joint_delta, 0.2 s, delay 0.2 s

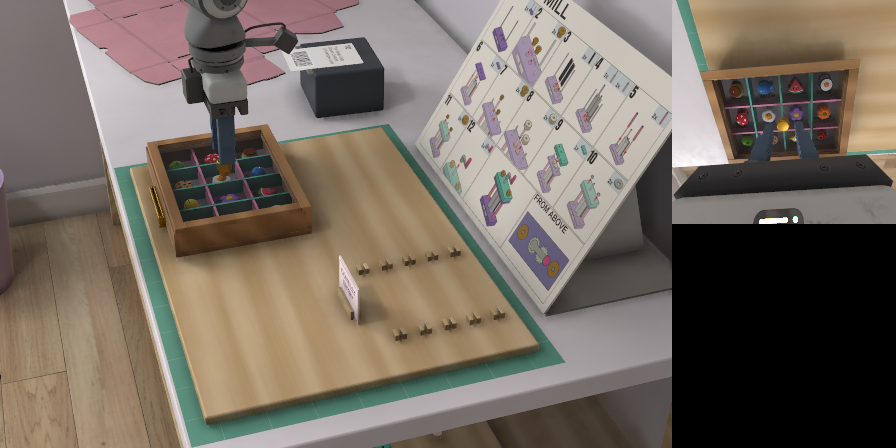R joints -16 30 111 1 39 16, 533 133 94, -1 0 -100, -2 -100 0, 30. Torso joints 488. Base. Camera 281 -1076 795, 26 79 -56, 95 -32 -1

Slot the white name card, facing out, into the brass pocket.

R581502486495513199484 B500500500
